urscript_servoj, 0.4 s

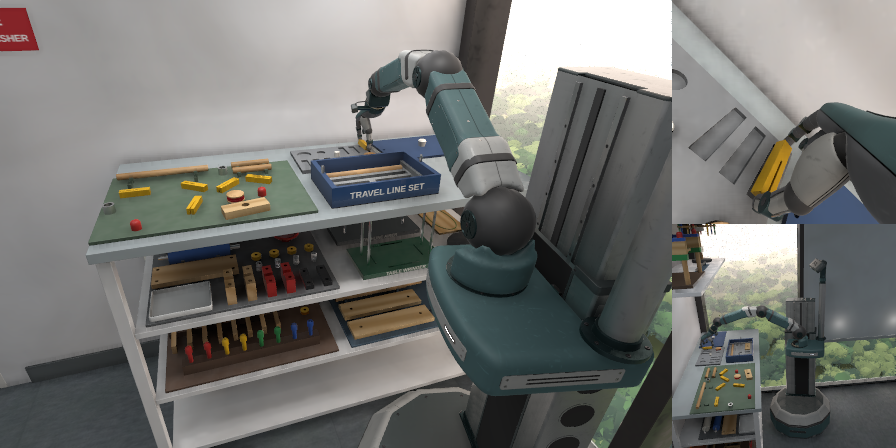R joints 82 51 57 35 -5, 176 -738 35, -6 0 -100, 21 -98 -1, 46, tips 15 6 124, 15 88 125, 6 45 63. Torso joints 472. Base. Camera 378 573 460, -7 -87 -49, -100 8 1
servoj([1.4308, 0.8884, 1.0005, 0.6124, -0.0958])
rq_move(134)
set_thumb([0.015, 0.006, 0.124])
set_index([0.015, 0.088, 0.125])
set_middle([0.006, 0.045, 0.063])
set_torso([0.472])
set_base([0.000, 0.000, 0.0000])

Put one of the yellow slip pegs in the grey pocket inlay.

servoj([1.4311, 0.8852, 1.0144, 0.5993, -0.0967])
rq_move(174)
set_thumb([0.015, 0.015, 0.124])
set_index([0.015, 0.080, 0.125])
